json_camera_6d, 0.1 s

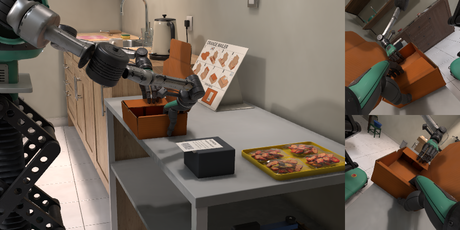R -13 56 1536, -14 93 33, -41 -35 84, 3, tips 16 39 124, 21 58 126, 4 57 124, -12 55 122, -27 55 109. L -98 -55 1742, 8 100 -2, -31 4 95, 66, tips 15 -7 124, 21 -87 125, 4 -90 125, -12 -87 121, -27 -89 109. Base. Camera 1249, 0 -96 -26
{"right": {"position": [-0.013, 0.056, 1.536], "rotation": [-0.903, 0.012, -0.430, -0.406, -0.355, 0.842], "gripper": 0.003, "thumb": [0.016, 0.039, 0.124], "index": [0.021, 0.058, 0.126], "middle": [0.004, 0.057, 0.124], "ring": [-0.012, 0.055, 0.122], "little": [-0.027, 0.055, 0.109]}, "left": {"position": [-0.098, -0.055, 1.742], "rotation": [-0.948, 0.073, -0.308, -0.306, 0.045, 0.951], "gripper": 0.066, "thumb": [0.015, -0.007, 0.124], "index": [0.021, -0.087, 0.125], "middle": [0.004, -0.090, 0.125], "ring": [-0.012, -0.087, 0.121], "little": [-0.027, -0.089, 0.109]}, "base": [0.000, 0.000, 0.000]}

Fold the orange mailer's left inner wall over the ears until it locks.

{"right": {"position": [-0.014, 0.058, 1.537], "rotation": [-0.903, 0.010, -0.429, -0.405, -0.355, 0.843], "gripper": 0.000, "thumb": [0.016, 0.046, 0.122], "index": [0.021, 0.053, 0.125], "middle": [0.004, 0.056, 0.124], "ring": [-0.012, 0.054, 0.122], "little": [-0.027, 0.054, 0.109]}, "left": {"position": [-0.095, -0.045, 1.745], "rotation": [-0.953, 0.058, -0.297, -0.300, -0.052, 0.953], "gripper": 0.057, "thumb": [0.015, -0.013, 0.124], "index": [0.021, -0.082, 0.125], "middle": [0.004, -0.085, 0.125], "ring": [-0.012, -0.082, 0.121], "little": [-0.027, -0.083, 0.109]}, "base": [0.000, 0.000, 0.000]}
